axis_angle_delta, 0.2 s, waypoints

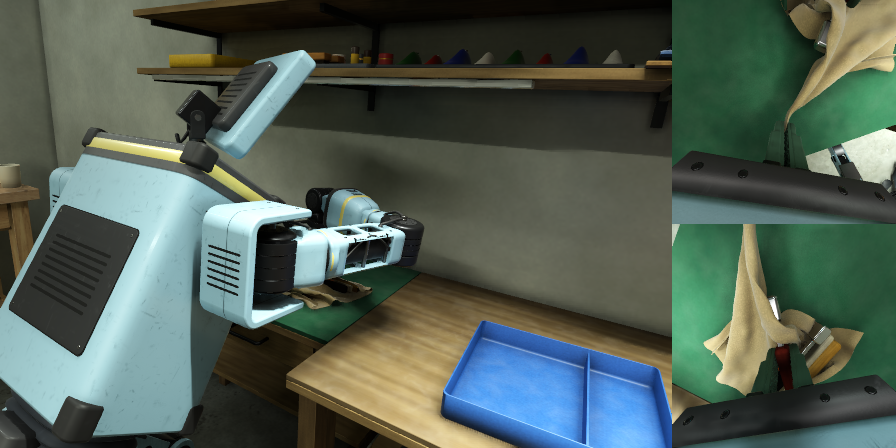R 499 -38 54, -6 6 -100, 65 76 0, 17. L 366 79 55, 18 -11 -98, -52 -85 0, 3. Base. Camera -428 -712 513, 81 53 -27, 56 -83 5

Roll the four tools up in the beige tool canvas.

right rotation: 0.18 -0.10 0.98 0.1; gripper: 0.9
left position: -0.5 0.4 -0.1; rotation: 0.74 0.67 0.09 0.1; gripper: 0.4
base: 0.0 0.0 0.0
